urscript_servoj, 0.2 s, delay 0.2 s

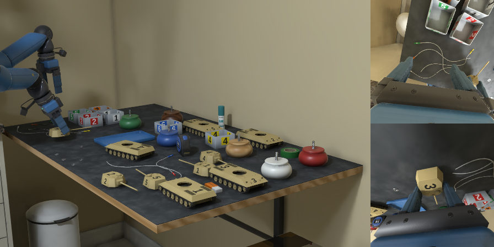R joints -53 33 49 -21 -66 55, 497 224 46, 44 4 -90, -9 100 0, 55. L joints 30 23 89 1 -108 169, 516 469 159, 8 3 -100, 33 -95 -1, 94. Torso joints 800. Base. Camera 59 -1870 557, 40 89 -23, 91 -42 -3
servoj([-0.9337, 0.5705, 0.8594, -0.3698, -1.1443, 0.9539]) # right
rq_move(105) # right
servoj([0.5315, 0.4069, 1.5539, 0.0110, -1.8769, 2.9467]) # left
rq_move(0) # left
set_torso([0.800])
set_base([0.000, 0.000, 0.0000])

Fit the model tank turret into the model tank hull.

servoj([-0.9341, 0.5368, 1.0930, -0.3465, -1.3333, 0.8809]) # right
rq_move(132) # right
servoj([0.5316, 0.4081, 1.5511, 0.0110, -1.8756, 2.9466]) # left
